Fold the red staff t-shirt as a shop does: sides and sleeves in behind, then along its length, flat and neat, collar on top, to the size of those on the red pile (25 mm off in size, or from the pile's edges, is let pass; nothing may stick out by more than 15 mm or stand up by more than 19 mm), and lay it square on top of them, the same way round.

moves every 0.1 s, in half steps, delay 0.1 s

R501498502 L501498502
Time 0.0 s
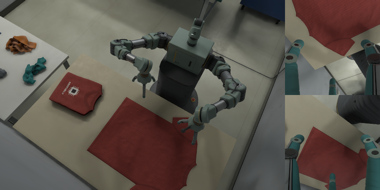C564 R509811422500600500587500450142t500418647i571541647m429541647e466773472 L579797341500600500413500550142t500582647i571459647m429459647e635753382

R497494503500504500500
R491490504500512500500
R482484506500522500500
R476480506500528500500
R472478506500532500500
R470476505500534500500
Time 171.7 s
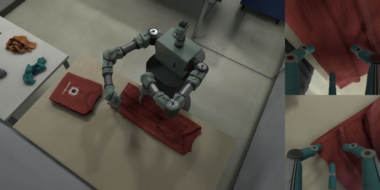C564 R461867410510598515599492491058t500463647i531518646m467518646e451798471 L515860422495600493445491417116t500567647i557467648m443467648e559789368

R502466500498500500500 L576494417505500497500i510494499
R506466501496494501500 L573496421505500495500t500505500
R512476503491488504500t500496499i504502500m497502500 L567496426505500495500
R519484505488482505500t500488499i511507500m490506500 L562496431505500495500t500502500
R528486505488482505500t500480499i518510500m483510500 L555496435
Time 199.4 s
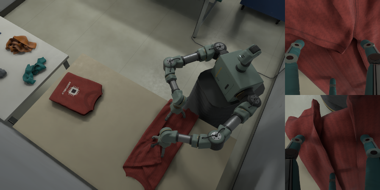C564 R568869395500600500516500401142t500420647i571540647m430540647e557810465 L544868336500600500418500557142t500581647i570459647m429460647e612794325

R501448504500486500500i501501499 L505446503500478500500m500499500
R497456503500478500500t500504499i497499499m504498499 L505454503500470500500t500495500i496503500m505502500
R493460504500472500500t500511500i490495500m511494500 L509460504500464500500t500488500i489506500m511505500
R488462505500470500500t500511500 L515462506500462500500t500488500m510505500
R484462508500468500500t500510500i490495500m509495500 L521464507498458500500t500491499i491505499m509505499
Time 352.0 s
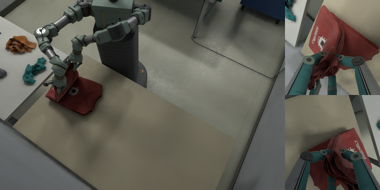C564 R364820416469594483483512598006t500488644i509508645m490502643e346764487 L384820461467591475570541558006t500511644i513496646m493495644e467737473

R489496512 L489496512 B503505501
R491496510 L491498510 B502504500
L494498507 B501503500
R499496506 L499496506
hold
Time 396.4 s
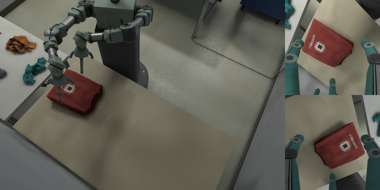C564 R376794407478598497487500599142t500418646i571541646m429541647e369751475 L402799461478598498577518561142t500582646i571459647m429459647e485732467

R490464506 L495468511503500503500
R492466506501500502500 L495470511
R492468506 L496470509501500502500
R494470507501500502500 L496472507
R494470507 L496474507501500502500
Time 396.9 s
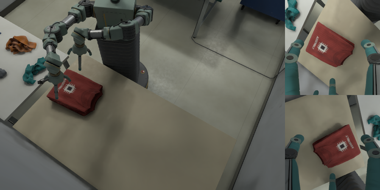C564 R374788408476597498487499599142t500418646i571541646m429541647e371747476 L400792463477597500577519561142t500582646i571459647m429459647e484730468

R497474505 L498476508
R499476506 L501476506
R501478504 L501478502
hold
hold
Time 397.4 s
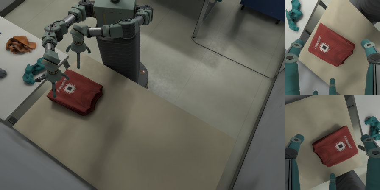C564 R372783408476597499487498599142t500418646i571541646m429541647e373744476 L399787464476597501577519561142t500582646i571459647m429459647e484728470

R503496505
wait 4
R504496507 L505498503
hold
hold
hold
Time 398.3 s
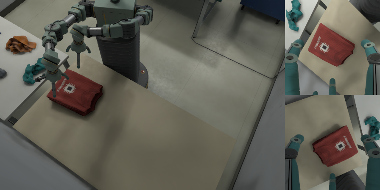C564 R372782408476597499487498599142t500418646i571541646m429541647e373743476 L399787464476597501577519561142t500582646i571459647m429459647e484727470

R503498505
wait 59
R499504512t500505500i496498500m504498500 L512498503501500502500
R495510521t500513500i489494500m511494500 L520500503
R491518529500500498500t500512500i490494500m510494500 L527502500503500505500
R489518530501502496500t500510500i490494500m509494500 L529502501502500507500
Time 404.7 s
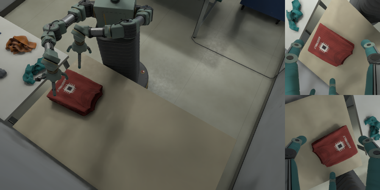C564 R371784411476597499487498599126t500429647i561536647m438536647e368744478 L402788464475597502577519561142t500582646i571459647m429459647e487728468

R489520530t500506500i490494500m509494500 L533502502502500509500
R488522532501502496500t500505500i491495500m509495500 L534502502500500508500e543504486
R490524535501500496500t500505500i496498500m504498500 L537504501502500507500e545504486
R488526534501500494500t500506500i497498500m504498500 L537504499502498507500e545510484
R487528536t500497500i497498500 L539504499502500507500e549514483
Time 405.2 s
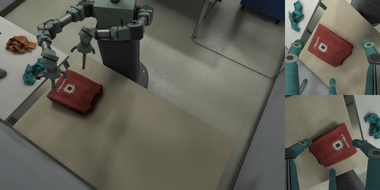C564 R369789416478598499488498599106t500437647i552530647m447530647e360746482 L408789464469595503576522562142t500582646i571459647m429459647e495728466

R485530536501500496500t500503501i488493500m511493500 L541504500502500509500
R487530536499500496500t500503500i499500500m501500500 L544504498502500509500
R489530536499500494500t500506500i496498500m505497500 L543504500504500509500
R491532537t500502499i505503499m496503499 L543504500502500509500
R491534539501502494500i504502500m497502500 L543506500502500509500
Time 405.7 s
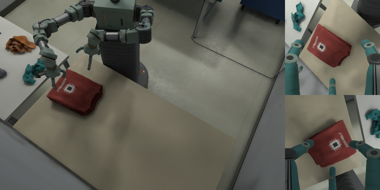C564 R365797424482598499488498599094t500442647i546527647m453527647e349751488 L416790463463593505574526562142t500582646i571459647m429459647e507730463

R491536539501502494500i504502500m496502500 L544506498502498509500
R491538539 L543506500504498509500
R493538537501500494500 L543504500504500509500
R495538538 L541504500502500509500
R495538536499500494500 L542506498502500509500
